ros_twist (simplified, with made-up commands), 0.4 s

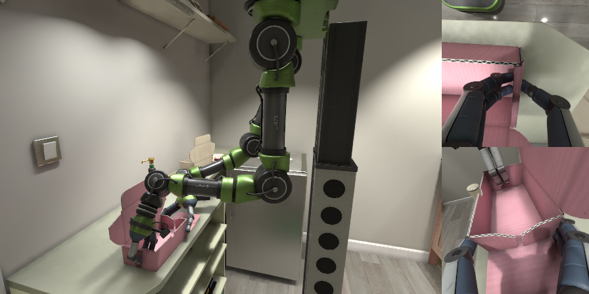R 432 167 36, 9 86 -50, 99 -15 -7, 123, tips 0 -70 147, 12 70 147, -12 71 147. L 431 367 35, 14 -2 -99, 5 100 -1, 5, tips 0 12 143, 12 -10 144, -12 -9 144. Base. Camera -12 924 540, 31 -92 -23, -95 -31 0

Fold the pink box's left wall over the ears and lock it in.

right_twist: {linear: {x: 0.000, y: 0.000, z: 0.000}, angular: {x: 0.00, y: 0.00, z: 0.00}}
right_gripper: {position: 0.110}
right_thumb: {thumb_x: 0.000, thumb_y: -0.004, thumb_z: 0.000}
right_index: {index_x: 0.000, index_y: 0.004, index_z: -0.002}
right_middle: {middle_x: 0.000, middle_y: 0.003, middle_z: -0.001}
left_twist: {linear: {x: 0.001, y: 0.008, z: 0.001}, angular: {x: -0.47, y: 0.03, z: -0.07}}
left_gripper: {position: 0.000}
left_thumb: {thumb_x: 0.000, thumb_y: -0.010, thumb_z: -0.003}
left_index: {index_x: 0.000, index_y: 0.012, index_z: -0.005}
left_middle: {middle_x: 0.000, middle_y: 0.012, middle_z: -0.005}
cmd_vel: {linear: {x: 0.000, y: 0.000}, angular: {z: 0.000}}
